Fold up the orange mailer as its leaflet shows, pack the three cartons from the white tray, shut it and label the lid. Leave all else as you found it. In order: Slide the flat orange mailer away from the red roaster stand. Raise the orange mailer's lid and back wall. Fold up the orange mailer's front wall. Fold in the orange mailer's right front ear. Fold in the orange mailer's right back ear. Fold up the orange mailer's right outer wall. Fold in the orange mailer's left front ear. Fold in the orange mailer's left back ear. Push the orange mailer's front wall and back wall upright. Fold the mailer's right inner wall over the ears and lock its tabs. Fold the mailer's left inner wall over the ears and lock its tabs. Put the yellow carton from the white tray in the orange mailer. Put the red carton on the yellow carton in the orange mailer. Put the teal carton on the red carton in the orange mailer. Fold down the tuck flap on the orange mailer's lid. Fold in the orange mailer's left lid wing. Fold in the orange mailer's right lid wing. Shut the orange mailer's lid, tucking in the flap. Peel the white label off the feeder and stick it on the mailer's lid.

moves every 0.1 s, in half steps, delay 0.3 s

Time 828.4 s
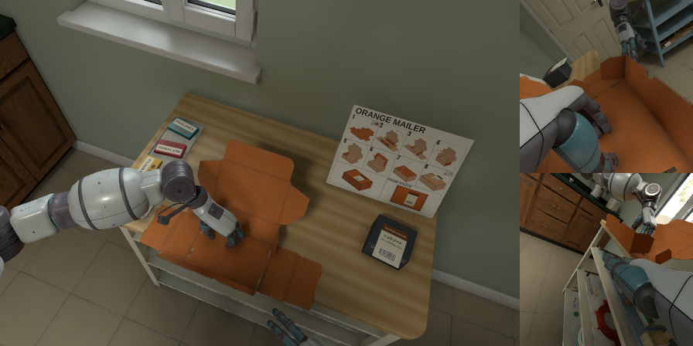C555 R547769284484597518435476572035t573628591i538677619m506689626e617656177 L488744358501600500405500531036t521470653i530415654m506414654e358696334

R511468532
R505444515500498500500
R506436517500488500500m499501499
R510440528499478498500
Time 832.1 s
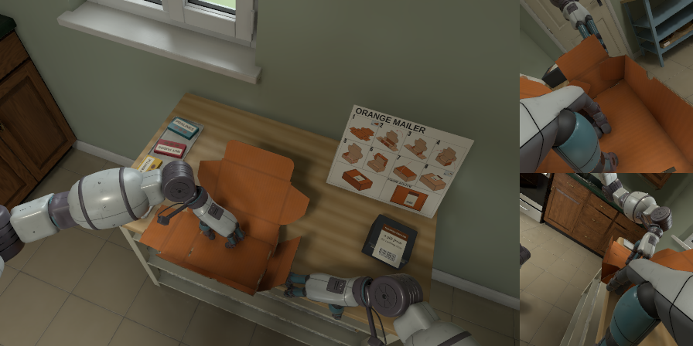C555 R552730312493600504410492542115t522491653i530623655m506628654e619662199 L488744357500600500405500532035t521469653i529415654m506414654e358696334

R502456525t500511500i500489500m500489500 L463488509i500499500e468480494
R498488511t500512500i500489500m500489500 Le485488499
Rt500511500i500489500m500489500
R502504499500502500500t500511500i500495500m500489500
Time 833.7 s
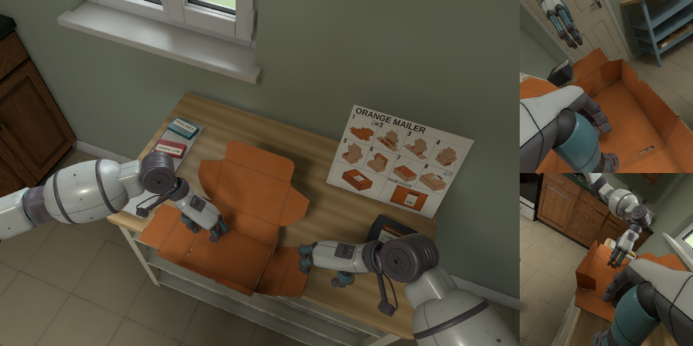C555 R552710323497600502411497546056t521520653i530596655m506597654e620660208 L475737360500600501405500532038t521471653i530413655m506413654e348690332

R416498544499502498500e479524584 L435488521501502502500
R416498544499502498500e473526586 L435488519
R416498544499504498500e470526583 L435488521
R415506543e466526578 L436490510498502501500
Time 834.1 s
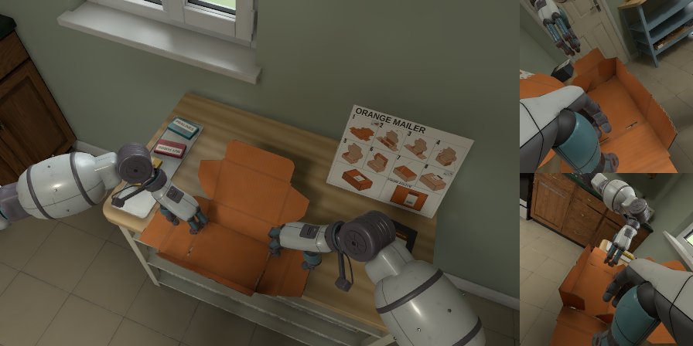C555 R534709333499600500412499548056t521520653i530596655m506596654e616668225 L460734364501600500405501533038t521471653i530413655m506413654e337685328

R415524536e463532570 L437496490499506503500
R425542527e464536555 L440498479501508502500
R441558519e470538536 L441498476501508502500
R463572511 L440496474501508502500
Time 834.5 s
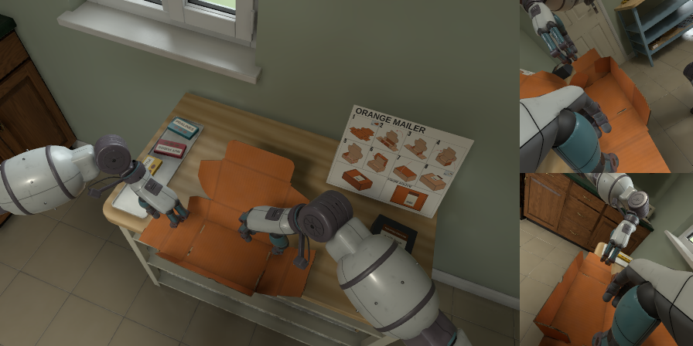C555 R515710343500600499413501550056t521520653i530596655m506596654e610673244 L446732367500600500406500534038t521471653i530413655m506413654e328679323

R484588503 L438500475501508504500
R496598501 L440498474499508504500
R500600500 L440500474499508503500
R502584499 L439498477499508503500
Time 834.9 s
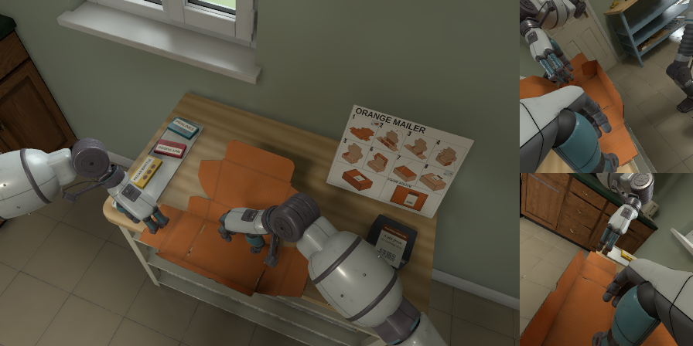C555 R504724347500600499413501550056t521520653i530596655m506596654e603681253 L433731362499600502408498540038t521471653i530413655m506413654e318673316

R499554498 L438498475501506502500
R499534498 L438498475501506502500
R499526498 L438498475499508503500
R501522497e499502498 L453500481499506503500
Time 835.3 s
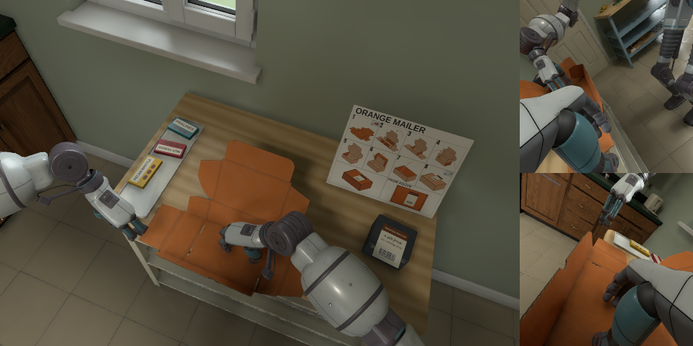C555 R504743347500600499413500550056t521520653i530596655m506596654e600690250 L419731356497600502411496546038t521471653i530413655m506413654e309666309

Rt501500500 L478502493
R502522499
Ri501500500
hold
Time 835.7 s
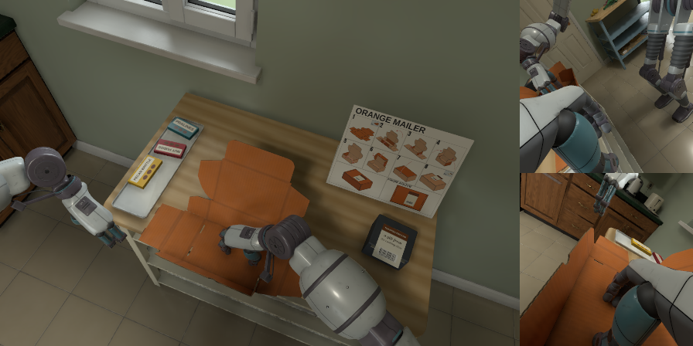C555 R503745347500600500413500550056t520519653i529596655m506596654e599691250 L408731351496600503413495549038t521471653i530413655m506413654e302656302

Ri501501500
Rt501501500
Rt501502501 L501498504
hold
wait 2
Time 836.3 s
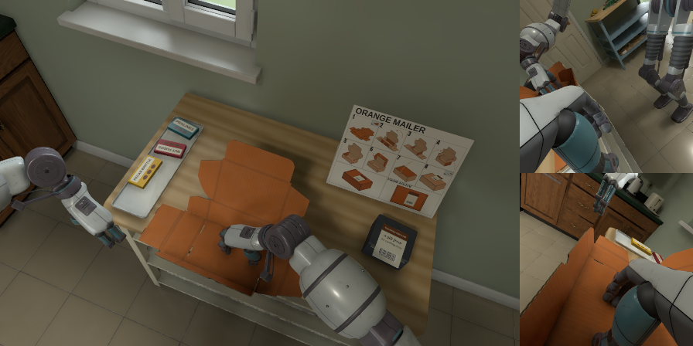C555 R503745347500600500413500550057t521519653i530596654m506596654e599691250 L408731351496600503413495549038t521471653i530413655m506413654e302656302

Ri500501501 Lt505498501i500494500m500499501
Lt534482498i502472500m500483504
Lt559458483i504444491m500452503
Lt559435462i507423470m500417484
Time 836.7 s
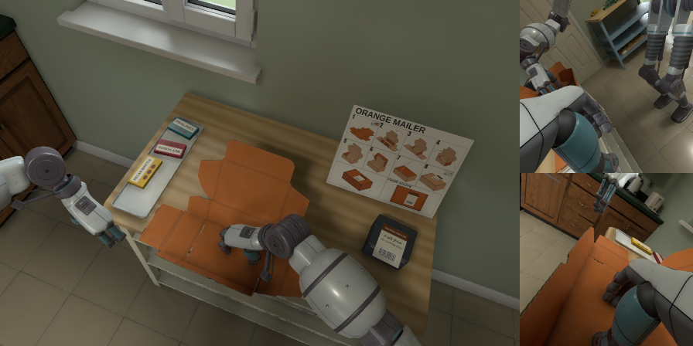C555 R503745347501600500413501550056t521520654i530596654m506596654e599691250 L408730352496600503413495549038t521471653i530413655m506413654e302656302

Lt529425447i506443471m501421471
Lt494438453i504469478m501448471
L501502504t483464472i501490491
Lt491488490i501493492m500492492
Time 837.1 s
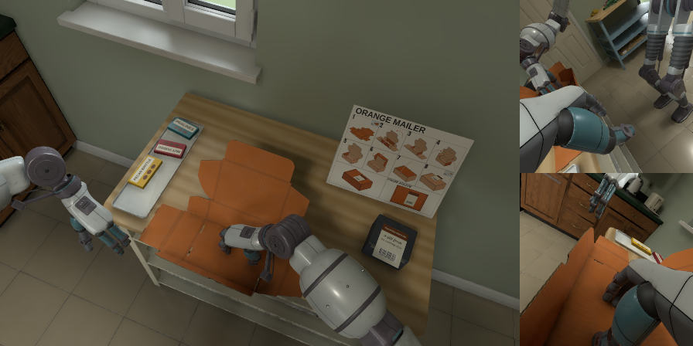C555 R503745347500600500413500550056t521520654i530596655m506596654e599691250 L408730352496600503413495549053t579435639i533358647m506365658e302656302

Rt501501500 Lt493495497
L517518505501506502500
L541548509501514504500e536550536
L560572513501518504500
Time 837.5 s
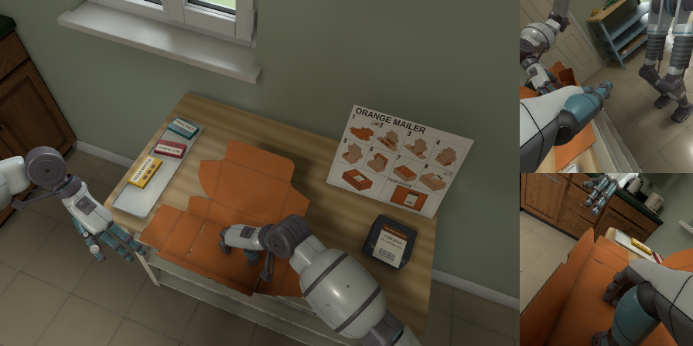C555 R503745347500600500413500550056t521520654i530596655m506596654e599691250 L408730352496600503413495549035t577375593i537326623m506313629e302656302

L565576515501520504500
Rt501502499 L557560524503516503500
L542530540503508501500
L531510551
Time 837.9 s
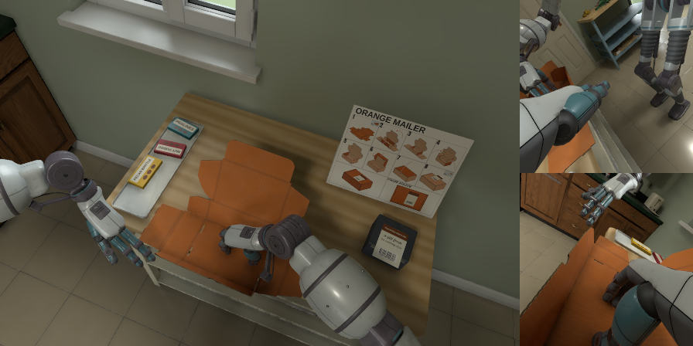C555 R503745347500600500413500550056t521520653i530596655m506596654e599691250 L413737353495600503417494555035t573372592i538323619m506311626e309666308

Rt501502500 L527502554
L527502552m499500500
L528498549
Rt501503501i500502500 L534494543m497500500e538508531
